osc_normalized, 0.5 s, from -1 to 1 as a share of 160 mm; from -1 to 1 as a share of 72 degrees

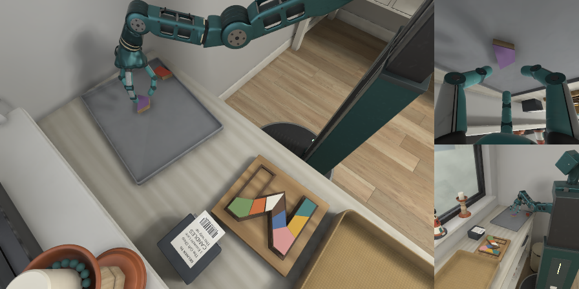R 554 423 79, -25 36 -90, -97 -10 23, 60, tips 0 -38 152, 33 19 153, -33 19 153. Base. Camera 48 712 677, 26 -40 -88, -84 -55 0

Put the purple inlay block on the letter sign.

[0.011, -0.010, -0.002, -0.003, -0.001, 0.004, 0.19, 0.000, 0.000, 0.000, 0.000, 0.000, 0.000, 0.000, 0.000, 0.000, 0.000, 0.000, 0.000]
